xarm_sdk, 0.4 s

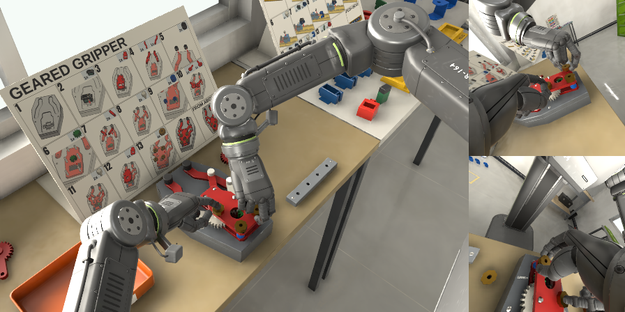R 433 -90 77, 0 0 -100, -86 51 0, 16, tips 15 26 104, 20 53 104, 6 54 105, -8 36 47, -18 35 43. L 495 2 66, -21 -27 -94, -20 95 -22, 0, tips 27 -65 79, 24 -92 102, 4 -33 53, -8 -32 49, -19 -32 46. Base. Camera 200 315 701, 40 -57 -72, -81 -59 1
right.set_servo_cartesian([432.7, -89.6, 77.1, 179.8, 0.1, -120.5])
right.set_gripper_position(165)
right.move_thumb(14.5, 25.6, 103.8)
right.move_index(20.0, 53.2, 104.3)
right.move_middle(5.7, 54.4, 105.3)
right.move_ring(-8.3, 35.8, 46.8)
right.move_little(-18.2, 34.8, 43.0)
left.set_servo_cartesian([494.9, 2.0, 66.2, -166.6, -14.5, -171.6])
left.set_gripper_position(0)
left.move_thumb(27.1, -65.1, 79.4)
left.move_index(24.0, -91.6, 102.3)
left.move_middle(4.5, -33.4, 53.4)
left.move_ring(-8.4, -31.7, 49.4)
left.move_little(-18.6, -31.5, 45.8)
base.move(0.0, 0.0, 0.0)

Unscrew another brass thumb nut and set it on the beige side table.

right.set_servo_cartesian([434.0, -87.7, 78.8, 180.2, -0.1, -133.3])
right.set_gripper_position(220)
right.move_thumb(14.2, 22.8, 104.0)
right.move_index(20.2, 56.1, 104.5)
right.move_middle(5.7, 57.2, 105.6)
right.move_ring(-8.4, 35.6, 46.9)
right.move_little(-17.9, 34.8, 43.0)
left.set_servo_cartesian([494.8, 2.9, 62.1, -167.5, -14.6, -171.2])
left.move_thumb(27.0, -65.1, 79.4)
left.move_index(21.1, -84.1, 104.6)
left.move_middle(4.4, -33.4, 53.3)
left.move_ring(-8.4, -31.9, 49.7)
left.move_little(-18.2, -31.8, 46.3)
